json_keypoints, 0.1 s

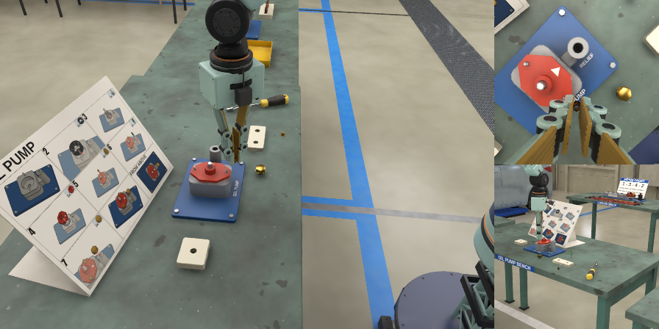R 816 -32 116, -1 -1 -100, -80 -60 1, 9. Camera 714 712 691, 7 -77 -63, -99 -10 2
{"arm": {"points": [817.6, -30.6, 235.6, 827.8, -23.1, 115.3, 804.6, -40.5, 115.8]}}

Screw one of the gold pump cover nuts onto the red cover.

{"arm": {"points": [830.6, -21.2, 229.6, 839.1, -15.1, 109.6, 823.3, -27.3, 109.5]}}
